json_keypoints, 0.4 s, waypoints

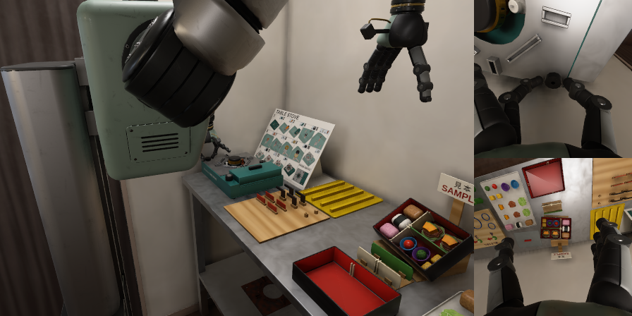R 550 -102 1334, 0 0 -100, 0 100 0, 126, tips 0 -75 145, 23 74 147, 0 74 147, -23 74 147. L 328 713 941, 3 18 -98, -96 -26 -7, 32, tips 0 26 145, 23 -103 129, 0 -24 146, -23 -101 130. Base. Camera 8 -621 1432, 31 89 -34, 94 -34 -3
{"right": {"points": [550.1, -102.1, 1453.7, 549.8, -175.5, 1333.9, 549.8, -29.4, 1333.5], "thumb": [0.0, -75.3, 145.1], "index": [23.0, 73.7, 146.7], "middle": [0.0, 73.7, 146.7], "ring": [-23.0, 73.7, 146.7]}, "left": {"points": [325.0, 692.1, 1059.0, 303.3, 706.5, 939.1, 353.3, 719.8, 942.8], "thumb": [0.0, 25.7, 144.7], "index": [23.0, -103.1, 128.6], "middle": [0.0, -23.8, 146.5], "ring": [-23.0, -101.3, 130.4]}, "base": [0.0, 0.0, 0.000]}

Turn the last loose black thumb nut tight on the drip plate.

{"right": {"points": [550.0, -101.3, 1453.9, 549.8, -174.8, 1334.1, 549.7, -28.7, 1333.6], "index": [23.0, 73.6, 146.8], "middle": [0.0, 73.6, 146.8], "ring": [-23.0, 73.6, 146.8]}, "left": {"points": [340.9, 680.7, 1059.5, 321.2, 697.5, 939.5, 372.1, 704.6, 943.2], "thumb": [0.0, 25.9, 144.6], "middle": [0.0, -23.3, 146.1], "ring": [-23.0, -102.8, 128.9]}, "base": [0.1, 0.2, 0.000]}
